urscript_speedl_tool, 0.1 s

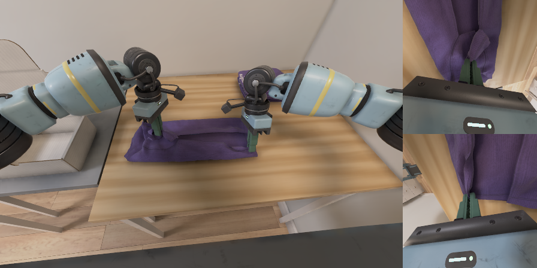R 162 428 281, 4 91 -41, -8 41 91, 4. L -140 401 327, 2 98 -19, -27 -18 -95, 3. Base. Head -5 52. Camera 459, 0 79 62, 100 0 0

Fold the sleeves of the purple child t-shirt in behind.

speedl(in_tool([-0.002, 0.009, 0.006, 0.14, 0.03, -0.01]), a=5) # right
rq_move(252) # right
speedl(in_tool([-0.015, -0.036, 0.038, -0.12, 0.04, 0.23]), a=5) # left
rq_move(254) # left
set_base([0.000, 0.000, 0.00])
set_head([0.00, 0.00])
